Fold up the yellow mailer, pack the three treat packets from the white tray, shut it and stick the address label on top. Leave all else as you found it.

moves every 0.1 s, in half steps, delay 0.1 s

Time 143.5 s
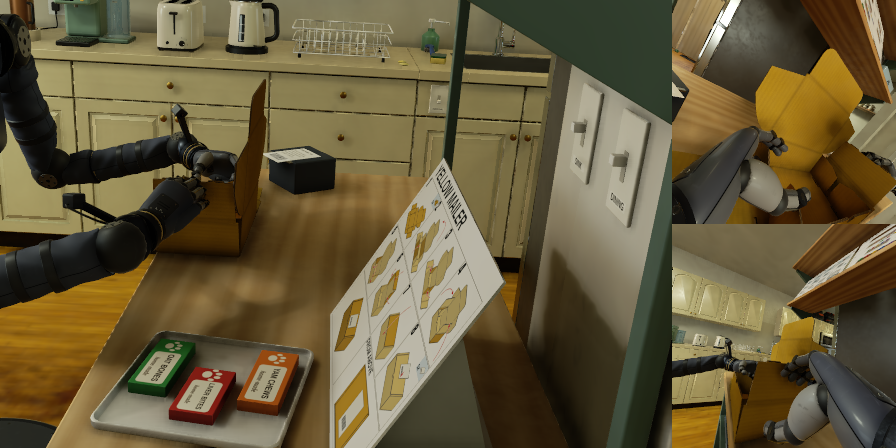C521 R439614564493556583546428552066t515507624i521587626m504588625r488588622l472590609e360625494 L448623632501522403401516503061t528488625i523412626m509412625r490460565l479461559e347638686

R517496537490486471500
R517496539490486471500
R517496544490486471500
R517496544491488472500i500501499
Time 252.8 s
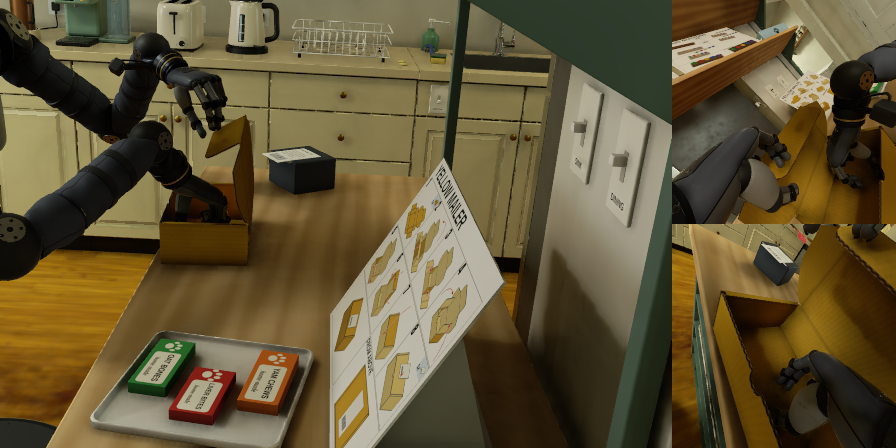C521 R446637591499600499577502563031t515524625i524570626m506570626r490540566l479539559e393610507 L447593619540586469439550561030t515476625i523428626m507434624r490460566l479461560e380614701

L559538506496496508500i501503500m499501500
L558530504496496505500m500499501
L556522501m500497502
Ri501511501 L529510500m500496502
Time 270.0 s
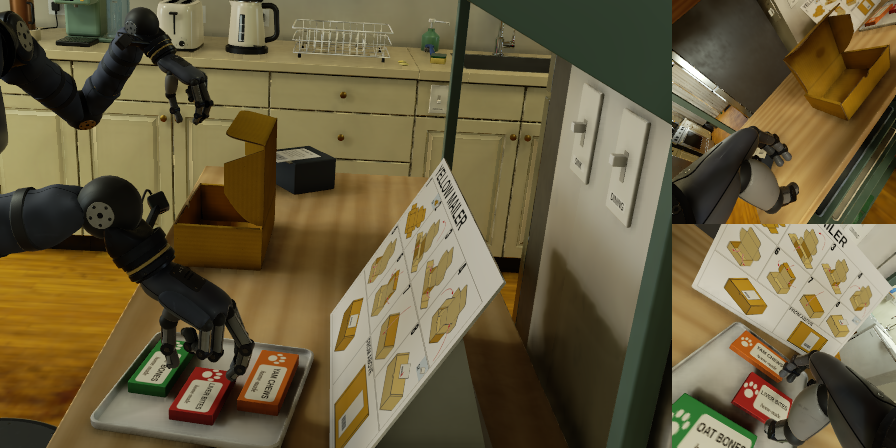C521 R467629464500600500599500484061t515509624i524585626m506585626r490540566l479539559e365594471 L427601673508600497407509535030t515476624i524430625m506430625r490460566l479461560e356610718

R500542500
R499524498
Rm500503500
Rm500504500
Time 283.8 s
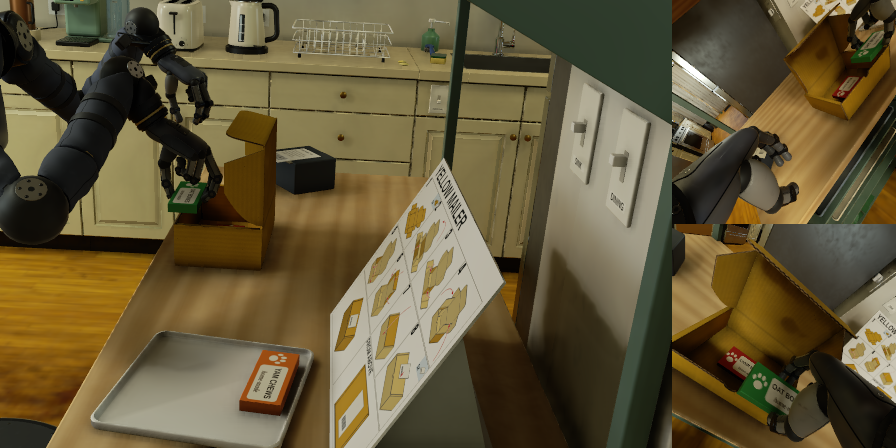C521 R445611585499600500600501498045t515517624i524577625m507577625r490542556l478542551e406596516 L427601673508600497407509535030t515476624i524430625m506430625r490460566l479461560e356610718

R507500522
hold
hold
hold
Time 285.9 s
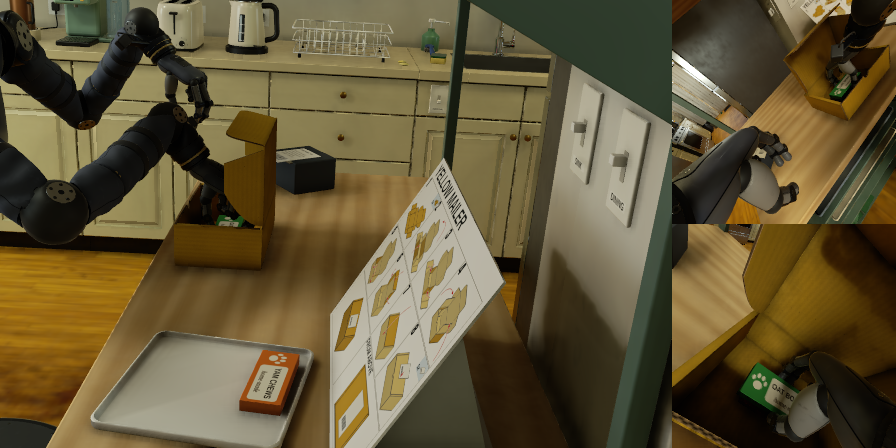C521 R458633596500600500600500498045t515517624i524577625m507577625r490542556l478542551e404602522 L427601673508600497407509535030t515476624i524430625m506430625r490460566l479461560e356610718

R500500500
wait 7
Rt501512498i499494499m499494498
Rt500504500i500498500m500498500
Rt500499500i500501500m500501500
Rt500498500i500502500m500502500
Rt500497500i500503500m500503500
Rt500496500i500504500m500504500
Rt500494500i500505500m500505500r500498503l500499501
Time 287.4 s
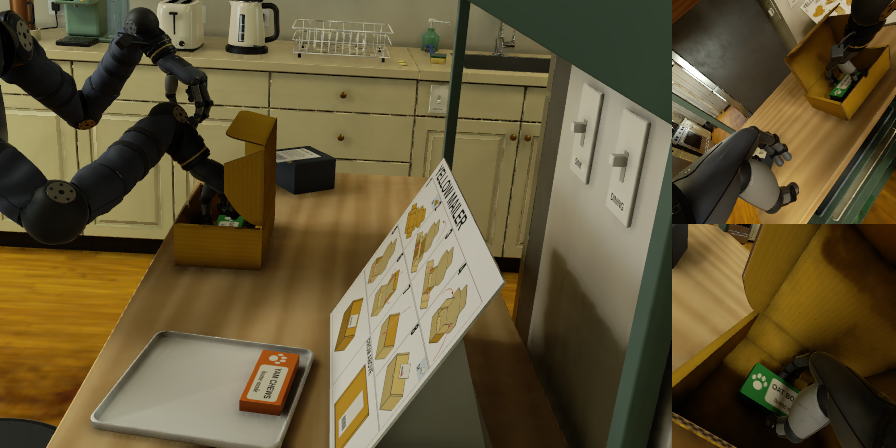C521 R458633596500600500600500498050t515514624i524579625m506579625r490542556l478542551e404602522 L427601673508600497407509535030t515476624i524430625m506430625r490460566l479461560e356610718

Rt500496500m500504500r500498506l501498505
Rr500498506l500498504
Ri500501500r500500503l501499506
Rr500500502
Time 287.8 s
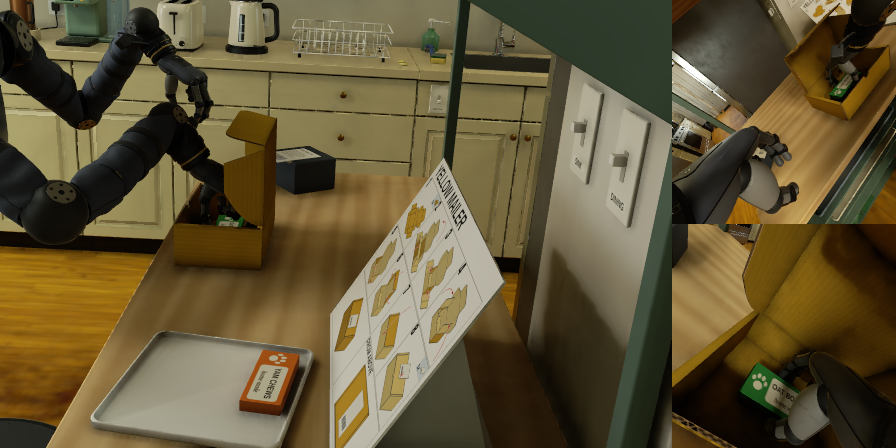C521 R458633596500600500600500498060t515509624i524584625m507584625r490540561l478540554e404602522 L427601673508600497407509535030t515476624i524430625m506430625r490460566l479461560e356610718

Rr500500502l501499504
R500496500r500500502l500500502
R499480498r500500502
R494460499r500500502l500500501
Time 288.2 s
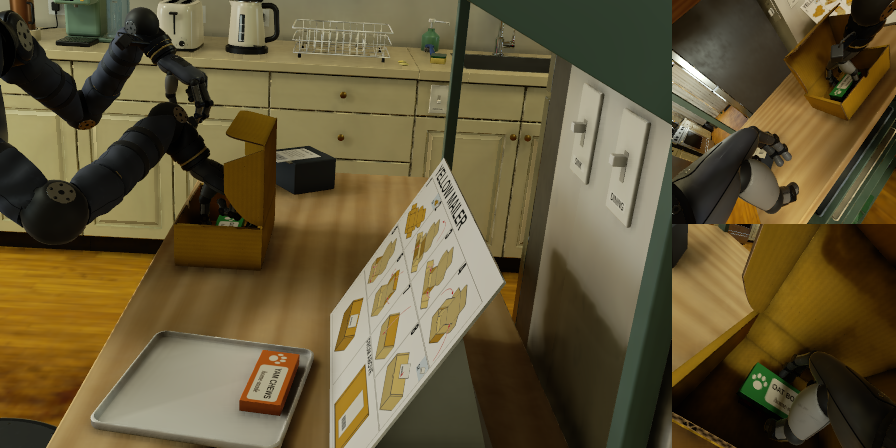C521 R458633596500600500600500498060t515509624i524584625m507584625r490540564l479539559e405602522 L427601673508600497407509535030t515476624i524430625m506430625r490460566l479461560e356610718

R486434500
R473416499
R452422479
R431444455e495484457
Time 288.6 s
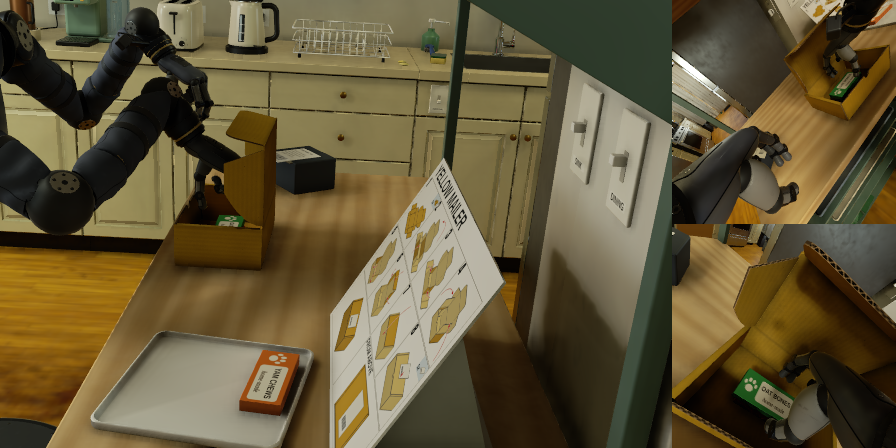C521 R455619596501600500600499498060t515509624i524584625m507584625r490540566l479539560e407598523 L427601673508600497407509535030t515476624i524430625m506430625r490460566l479461560e356610718

R439470420
R458488391499500503500
R475498377
R487502376
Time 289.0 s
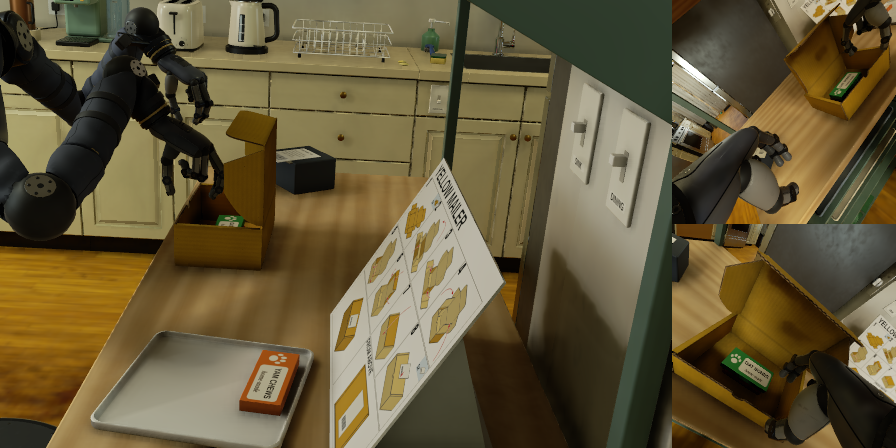C521 R443611580501600500600499498060t515509624i524584625m507584625r490540566l479539560e402596508 L427601673508600497407509535030t515476624i524430625m506430625r490460566l479461560e356610718

R494502376
R494500376e415474395
R494500376
R496500380
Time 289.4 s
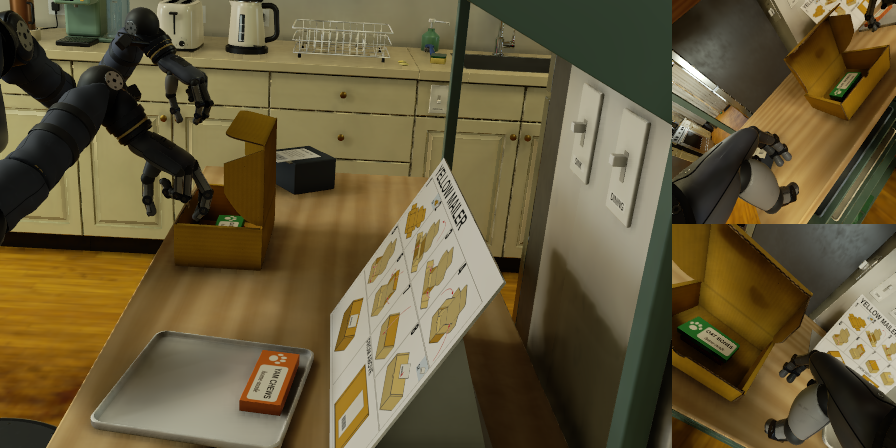C521 R441611549500600500600500498060t515509624i524584625m507584625r490540566l479539560e381592479 L427601673508600497407509535030t515476624i524430625m506430625r490460566l479461560e356610718

R504500384500502500500
R517500385500504500500
R541502381500506500500
R565502377500508500500
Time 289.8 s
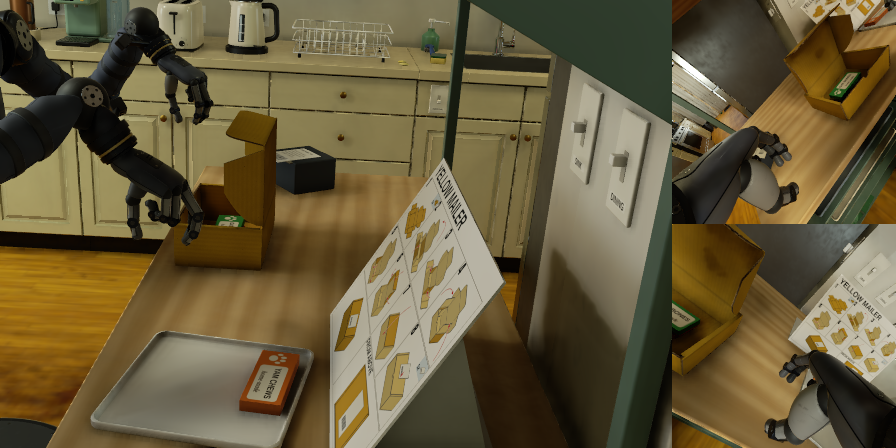C521 R443611527500600500600500497060t515509624i524584625m507584625r490540566l479539560e367586469 L427601673508600497407509535030t515476624i524430625m506430625r490460566l479461560e356610718

R585504376500508500500
R600504376499506498500
R607506383499506498500
R606508393499508498500
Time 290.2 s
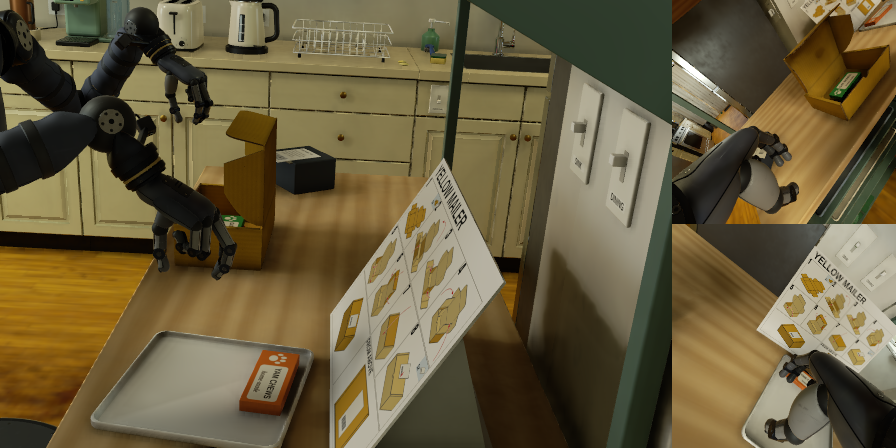C521 R463612496500600501600501491060t515509624i524584625m507584625r490540566l479539560e369584469 L427600673508600497407509535030t515476624i524430625m506430625r490460566l479461560e356610718

R599510407499508498500
R589512424497506499500
R564514448497506499500
R542518469497506499500
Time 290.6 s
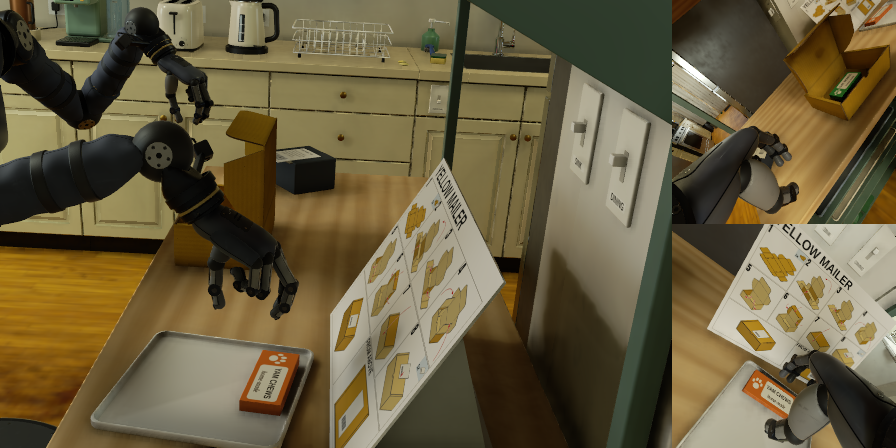C521 R481614478499600501599501487060t515509624i524584625m507584625r490540566l479539560e380584476 L427601673508600497407509535030t515476624i524430625m506430625r490460566l479461560e356610718

R520542487
R507568500499502498500e496520505
R501554502499502498500
R500520500
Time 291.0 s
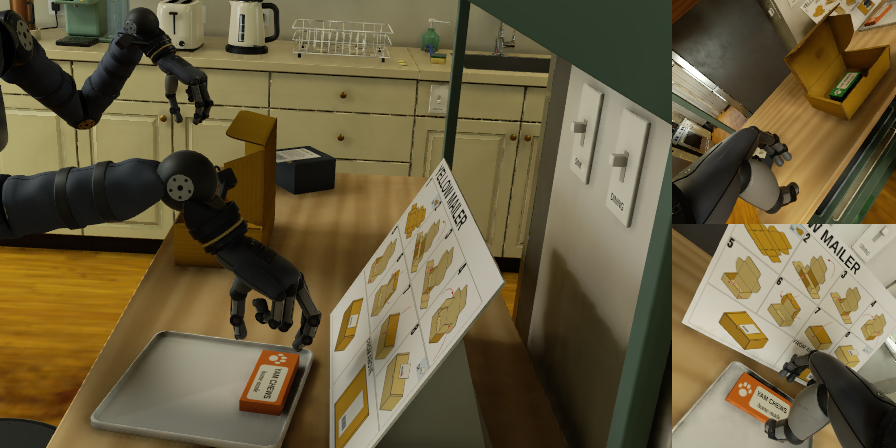C521 R487625474499600500599501483060t515509624i524584625m507584625r490540566l479539560e384587480 L427601673508600497407509535030t515476624i524430625m506430625r490460566l479461560e356610718

hold
hold
hold
R501522502500498500500
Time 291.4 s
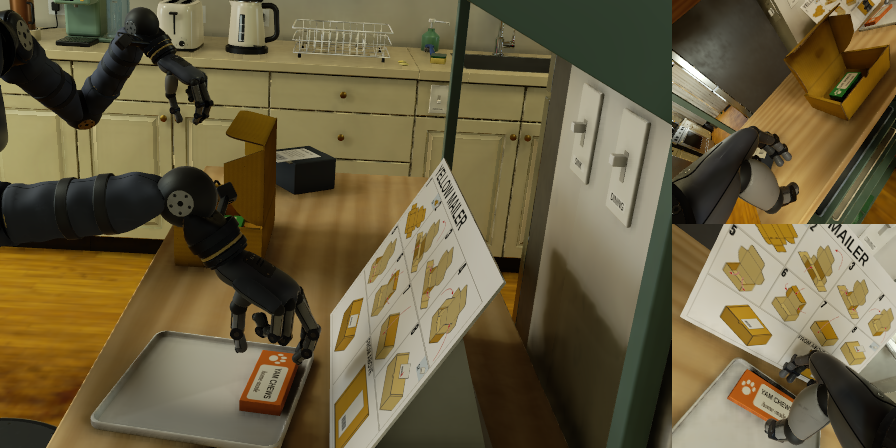C521 R487626474500600500599500483060t515509624i524584625m507584625r490540566l479539560e384587480 L427601673508600497407509535030t515476624i524430625m506430625r490460566l479461560e356610718

R501542502
R501542502500498500500
R500528500
R492516503
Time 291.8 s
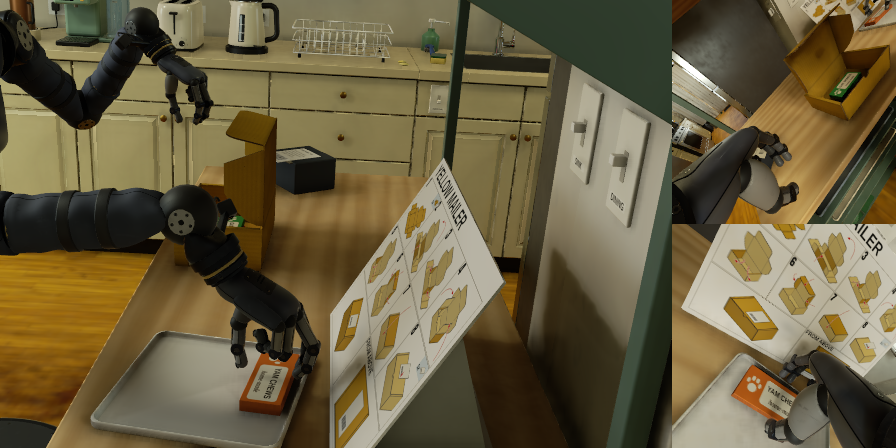C521 R487633474500600500599500485060t515509624i524584625m507584625r490540566l479539560e384590481 L427601673508600497407509535030t515476624i524430625m506430625r490460566l479461560e356610718

R488506503
R484502501
R486504500
R493508500
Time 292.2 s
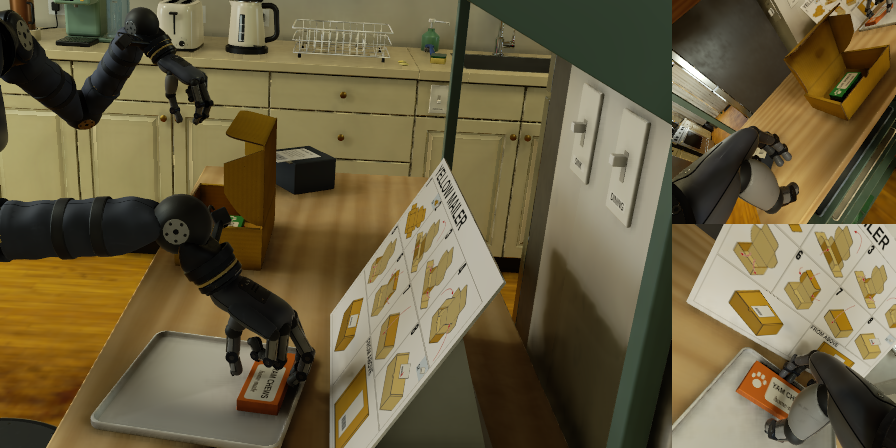C521 R485635474500600500599500485061t515509624i524584625m507584625r490540566l479539560e381591479 L427601673508600497407509535030t515476624i524430625m506430625r490460566l479461560e356610718

R500512500
R501508502
hold
hold
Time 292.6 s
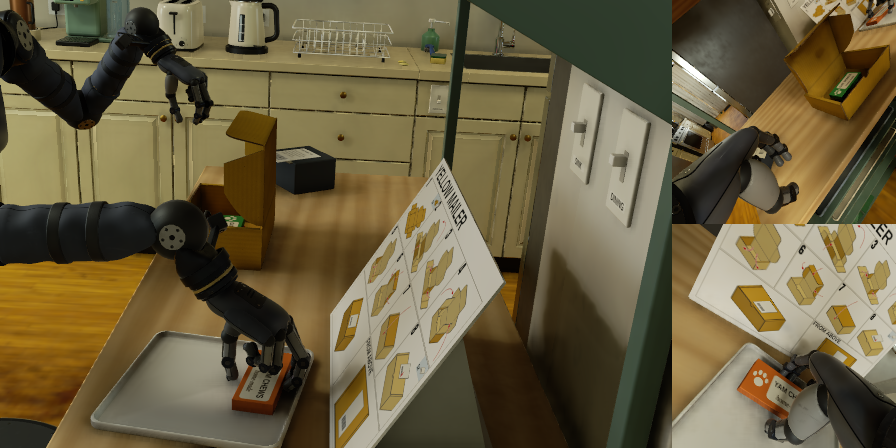C521 R484636474500600500599500485061t515509624i524584625m507584625r490540566l479539560e381592479 L427601673508600497407509535030t515476624i524430625m506430625r490460566l479461560e356610718

hold
R501500497t500505500i500494500m500495500
R499494496
R498472497t500505500m500495500
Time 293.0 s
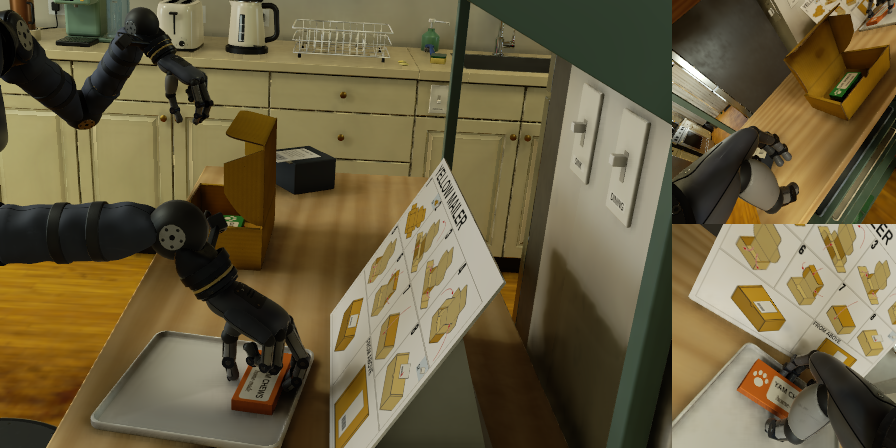C521 R484636474500600500599500485054t515512624i524580625m506581625r490540566l479539560e381591479 L427601673508600497407509535030t515476624i524430625m506430625r490460566l479461560e356610718

R494446499t500504500i500495500m500495500
R479422504t500504500i500495500m500495500
R460410512t500504500i500495500m500495500
R442430529500496500500t500504500i500495500m500495500
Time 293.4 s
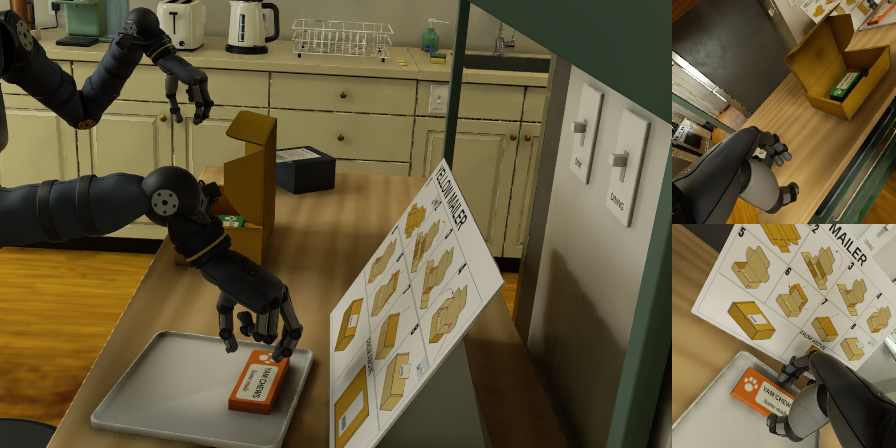C521 R480621475500600500599500485043t515517624i524575625m506575625r490540566l479539560e377587474 L427601673508600497407509535030t515476624i524430625m506430625r490460566l479461560e356610718

R428460551500494500500t500504500i500496500m500495500
R416476576501492502500t500504500i500496500m500495500e436480461
R409480597501492502500t500504500i500496500m500495500
R406484616501492502500t500505500i500496500m500495500
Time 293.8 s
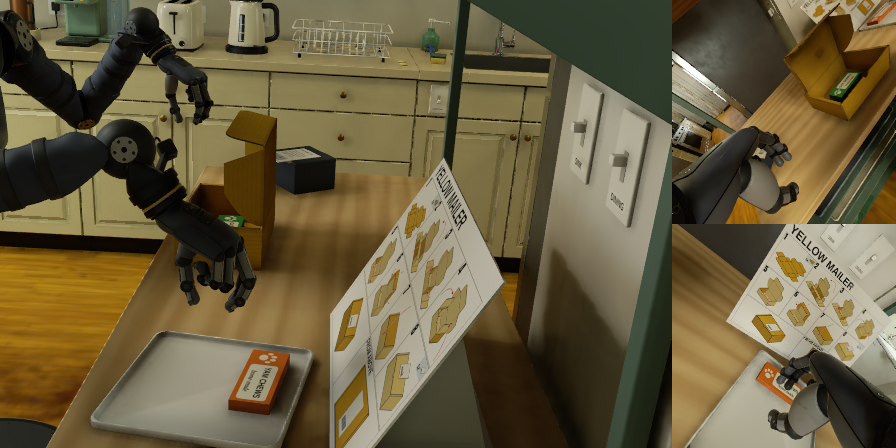C521 R462613490501600499599499490033t515521624i524569625m506569625r490540566l479539560e364582466 L427601673508600497407509535030t515476624i524430625m506430625r490460566l479461560e356610718

R408488629501492502500t500505500i500496500m500495500
R417492635502494503500t500505500i500496500m500495500
R431496635502494503500t500505500i500496500m500495500
R454498632501492502500t500505500i500496500m500495500
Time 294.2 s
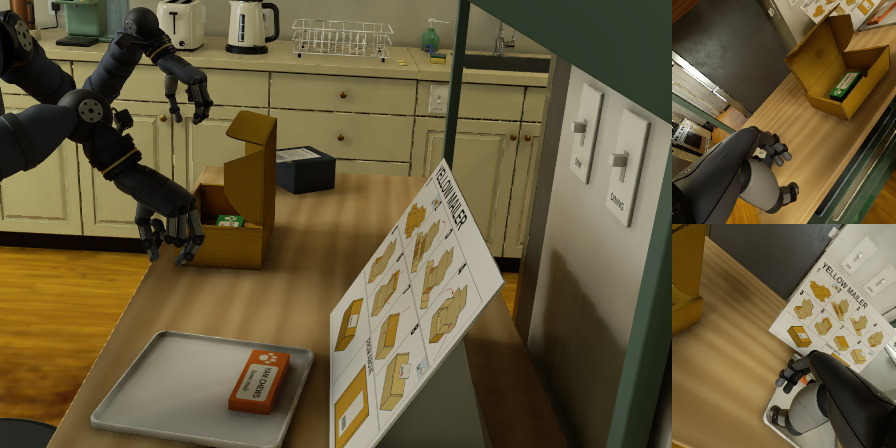C521 R444611519501600500600499494022t515527625i524564625m506563625r490540566l479539560e363584466 L427600673508600497407509535030t515476624i524430625m506430625r490460566l479461560e356610718

R473498629501492502500t500505500i500496500m500495500
R489498628t500505500i500496500m500495500e592540566
R501500627t500505500i500495500m500495500e599534580
R505500629t500505500i500495500m500495500e600528592
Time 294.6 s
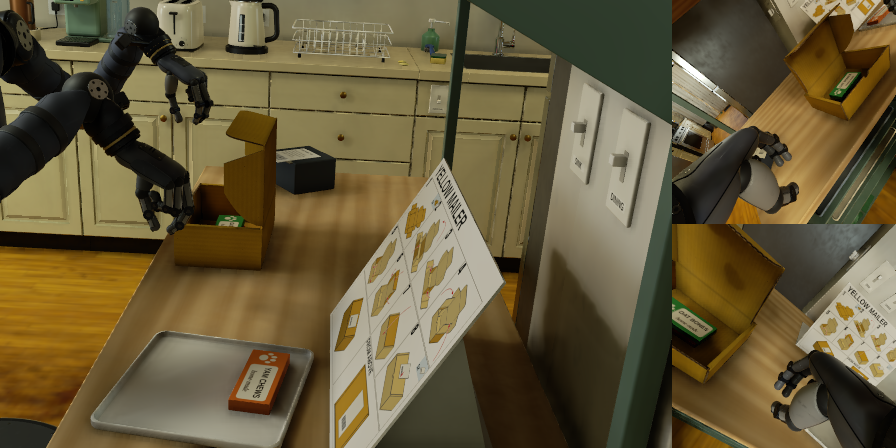C521 R441611543500600500600500498012t515532625i524560625m506557625r490540566l479539560e376591475 L427600673508600497407509535030t515476624i524430625m506430625r490460566l479461560e356610718

R506500631t500505500i500495500m500494500
R507500630t500505500i499495500
R509500629t500505500i499495500
R519502625t500505500i500495500
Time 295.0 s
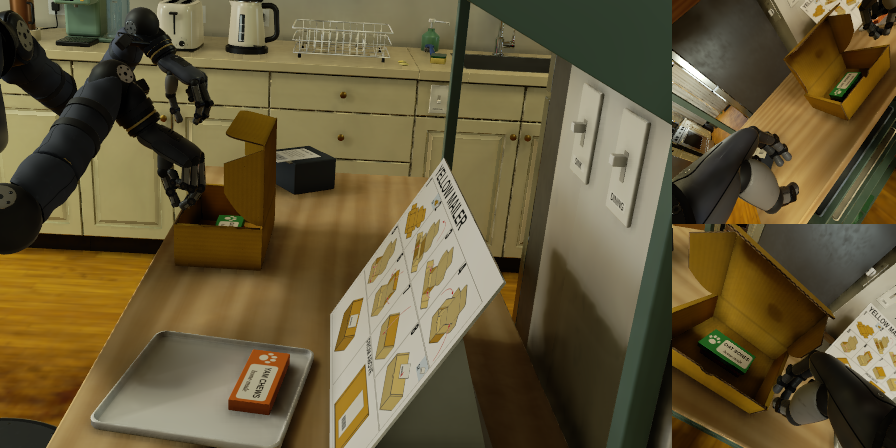C521 R443611575500600500600500498000t516539625i524553626m506551626r490540566l479539560e400596504 L427601673508600497407509535030t515476624i524430625m506430625r490460566l479461560e356610718

R528502614t500504499i500498499m500498499
R520502569t500509496i499496498m499495497r500500498l500500498
R506500523t501514494i498494497m499493496r500500497l501500497
Rt500506498i499497499m500497499r500500497
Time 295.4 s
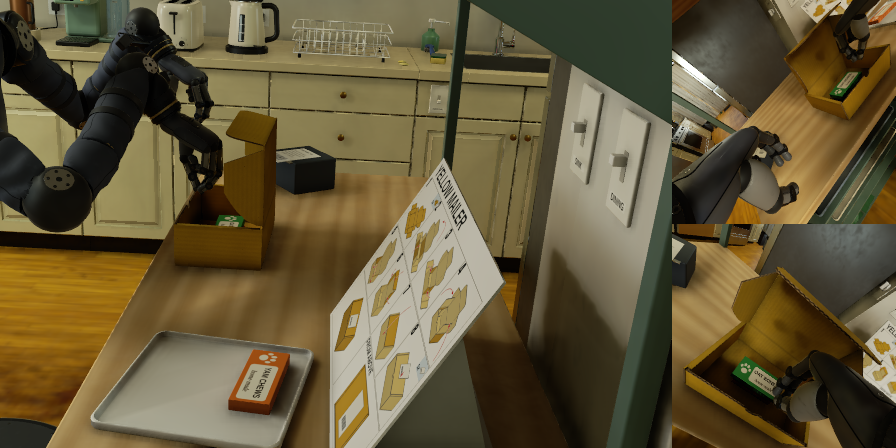C521 R447611591499600499600501498000t515542624i524551625m506550625r490540565l479539559e407596519 L427601674508600497407509535030t515476624i524430625m506430625r490460566l479461560e356610718

R499500496t500503500i500498500m500499500r500500497l501501497
R498500489t500502500i500499500l500500498
R487500448t500494501i501507501m500507501r500500499l500500499e482500447
R475500401t500479501i503521502m501521502r500500502l500500502e460500404
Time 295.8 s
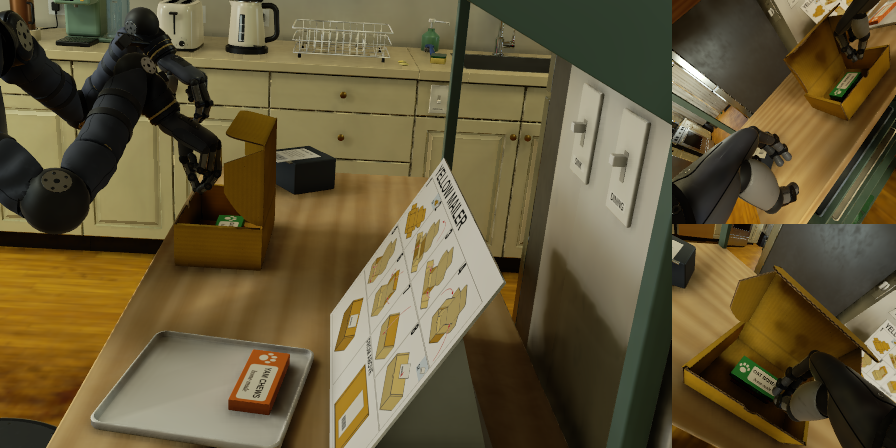C521 R446611589500600500600500498000t515542624i524551625m506550625r490540561l479539556e406596518 L427601673508600497407509535030t515476624i524430625m506430625r490460566l479461560e356610718

R477498376502500499500t500471500i502530500m501533501r500499503l500500504e442500388
R485500373t500473499i499522499m500523499r500500502e432496387
R490500374i498515498m499516498r500500502e422486391
R494500376
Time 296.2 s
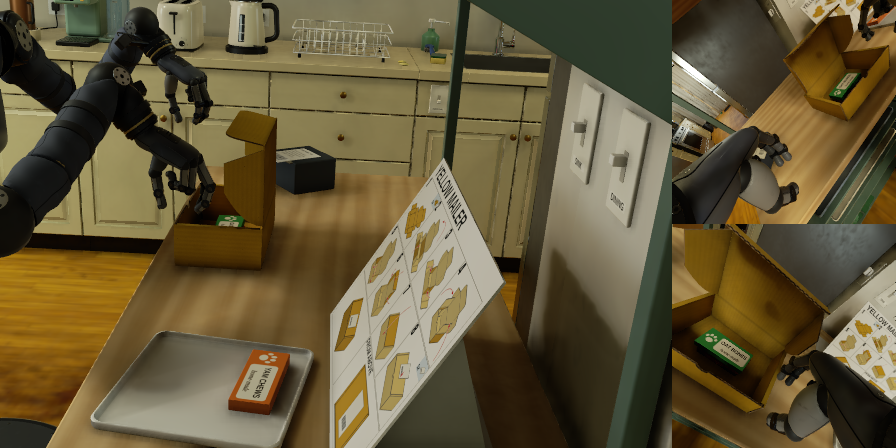C521 R442611559501600501600499498054t515512624i524581625m507581626r490540564l479539559e390595490 L427600673508600497407509536030t515476624i524430625m506430625r490460566l479461560e356610718

R497500377i499504500r500500502
R497500377m500501500
R505500379500502500500
R518502380500504500500r500501500
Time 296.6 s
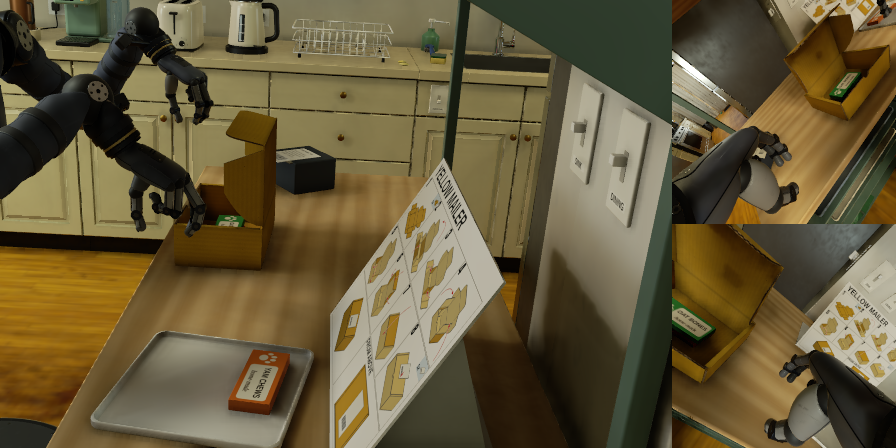C521 R441611535500600501600500498061t515509624i524585625m506585625r490540566l479539559e375590475 L427600673508600497407509535030t515476624i524430625m506430625r490460566l479461560e356610718

R540502377500506500500
R566502372500508500500
R586506370500508500500
R599506371500506500500
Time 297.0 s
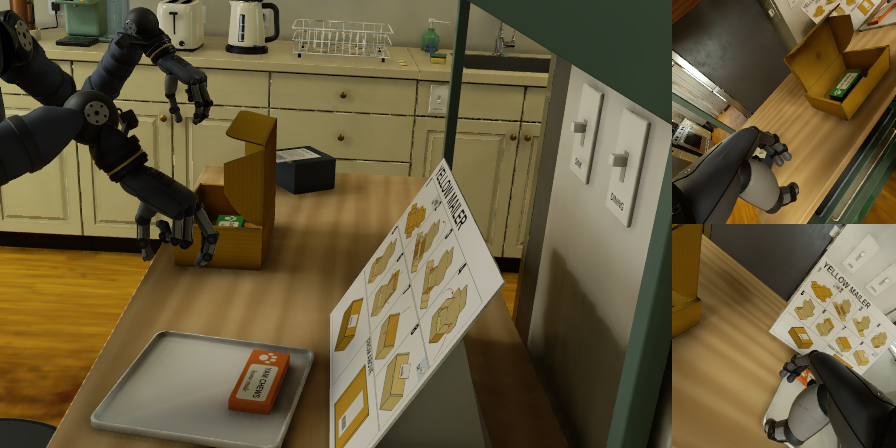C521 R452612508500600501600500493061t515509624i523585625m506585625r490540566l479539559e362583466 L427600673508600497407509535030t515476624i524430625m506430625r490460566l479461560e356610718

R605508379499506498500e551504522
R604508389499506498500
R593510409499506498500
R577514432497508499500
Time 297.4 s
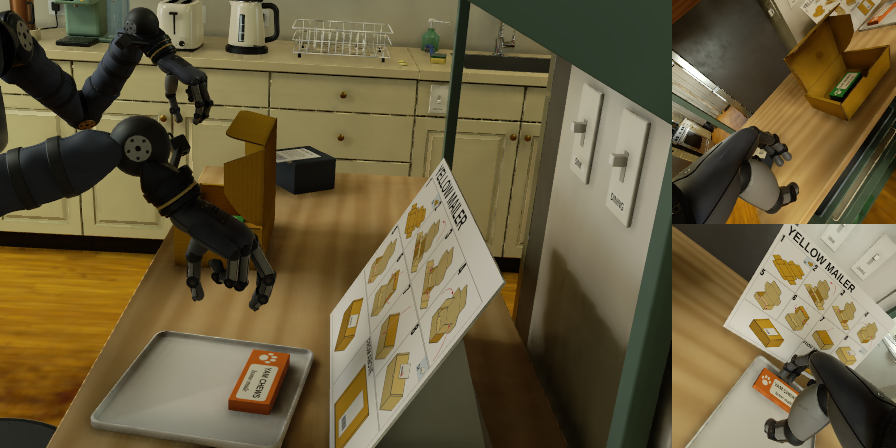C521 R474613482500600502599501489061t515509624i523585625m506585625r490540566l479539559e372584470 L427600673508600497407509535030t515476624i524430625m506430625r490460566l479461560e356610718

R552518456
R529526478499504498500
R513554494499504498500
R504578499
